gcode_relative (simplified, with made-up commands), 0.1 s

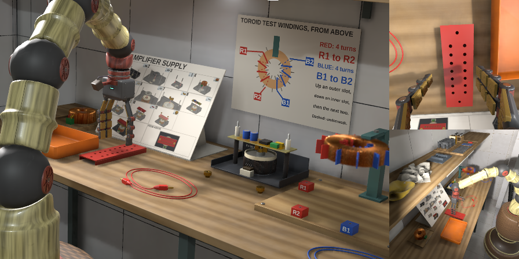R 630 345 63, 0 0 -100, 2 100 0, 90. Base. Camera -682 -997 585, 76 60 -25, 63 -77 6

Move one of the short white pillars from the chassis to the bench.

G91 G1 X0.4 Y-8.6 Z1.9 A0.0 B0.0 C0.0 S51.0
